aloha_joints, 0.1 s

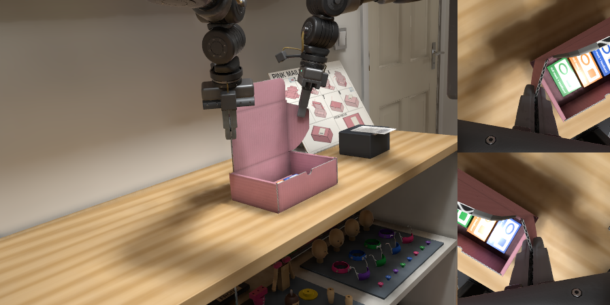R joints 95 22 -100 87 -68 -2 -68, 616 -127 178, 21 17 -96, 69 -72 2, 2. L joints 96 23 -102 89 -66 -2 -66, 612 139 179, 21 -17 -96, -67 -74 -2, 2. Torso joints 794. Base. Camera -101 793 384, 72 -65 -25, -68 -72 -9
[1.677, 0.408, -1.786, 1.559, -1.158, -0.029, -1.154, 0.02, 1.655, 0.380, -1.750, 1.519, -1.179, -0.033, -1.192, 0.02, 0.794, 0.000, 0.000, 0.000]

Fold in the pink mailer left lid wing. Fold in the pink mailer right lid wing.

[1.663, 0.400, -1.765, 1.629, -1.193, -0.131, -0.910, 0.00, 1.641, 0.375, -1.726, 1.592, -1.212, -0.132, -0.947, 0.00, 0.794, 0.000, 0.000, 0.000]
